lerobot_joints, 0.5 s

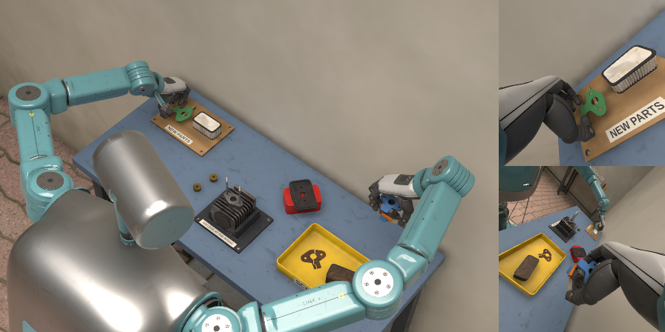R joints 113 39 -88 50 127 -94 -75, 599 -280 198, 0 0 -100, -3 100 0, 49, tips 16 14 125, 21 78 126, 5 78 125. L joints 89 65 -86 88 63 -50 37, 616 409 13, -1 0 -100, -100 -7 1, 14, tips 17 -26 106, 17 -68 107, 6 -44 74. Torso joints 209. Base. Camera -411 -739 1680, 48 41 -78, 66 -75 1
{"right_j1.pos": 113.4, "right_j2.pos": 39.3, "right_j3.pos": -88.2, "right_j4.pos": 50.4, "right_j5.pos": 127.4, "right_j6.pos": -93.9, "right_j7.pos": -75.0, "right_grip.pos": 52, "right_thumb_x.pos": 15.7, "right_thumb_y.pos": 13.7, "right_thumb_z.pos": 124.5, "right_index_x.pos": 20.5, "right_index_y.pos": 78.0, "right_index_z.pos": 125.6, "right_middle_x.pos": 4.6, "right_middle_y.pos": 78.5, "right_middle_z.pos": 125.2, "left_j1.pos": 89.3, "left_j2.pos": 64.7, "left_j3.pos": -86.3, "left_j4.pos": 88.2, "left_j5.pos": 63.4, "left_j6.pos": -50.4, "left_j7.pos": 37.0, "left_grip.pos": 15, "left_thumb_x.pos": 16.7, "left_thumb_y.pos": -26.1, "left_thumb_z.pos": 106.2, "left_index_x.pos": 17.4, "left_index_y.pos": -67.5, "left_index_z.pos": 106.8, "left_middle_x.pos": 6.4, "left_middle_y.pos": -43.7, "left_middle_z.pos": 73.9, "t1.pos": 208.8, "forward.pos": 0.0, "left.pos": 0.0, "turn_left.pos": 0.0}

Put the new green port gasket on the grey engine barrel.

{"right_j1.pos": 113.4, "right_j2.pos": 39.3, "right_j3.pos": -88.2, "right_j4.pos": 50.4, "right_j5.pos": 127.4, "right_j6.pos": -93.9, "right_j7.pos": -74.9, "right_grip.pos": 36, "right_thumb_x.pos": 16.7, "right_thumb_y.pos": 23.9, "right_thumb_z.pos": 123.5, "right_index_x.pos": 19.9, "right_index_y.pos": 71.1, "right_index_z.pos": 124.7, "right_middle_x.pos": 5.1, "right_middle_y.pos": 75.2, "right_middle_z.pos": 124.5, "left_j1.pos": 89.2, "left_j2.pos": 64.7, "left_j3.pos": -86.3, "left_j4.pos": 88.1, "left_j5.pos": 63.5, "left_j6.pos": -50.3, "left_j7.pos": 36.9, "left_grip.pos": 7, "left_thumb_x.pos": 17.7, "left_thumb_y.pos": -31.1, "left_thumb_z.pos": 106.2, "left_index_x.pos": 17.5, "left_index_y.pos": -60.8, "left_index_z.pos": 107.3, "left_middle_x.pos": 6.4, "left_middle_y.pos": -43.8, "left_middle_z.pos": 73.9, "t1.pos": 208.7, "forward.pos": 0.0, "left.pos": 0.1, "turn_left.pos": 0.0}
